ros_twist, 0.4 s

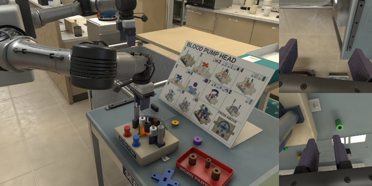R 461 -324 83, 0 -1 -100, -18 98 -1, 29. L 520 -8 250, 0 0 -100, 0 -100 0, 94. Base. Camera 155 -1045 563, 33 81 -48, 92 -38 -1

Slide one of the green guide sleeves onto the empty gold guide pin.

right_twist: {linear: {x: -0.019, y: 0.060, z: -0.026}, angular: {x: 0.00, y: 0.01, z: -0.01}}
right_gripper: {position: 0.029}
left_twist: {linear: {x: 0.000, y: 0.000, z: 0.000}, angular: {x: 0.00, y: 0.00, z: 0.00}}
left_gripper: {position: 0.094}
cmd_vel: {linear: {x: 0.000, y: 0.000}, angular: {z: 0.000}}
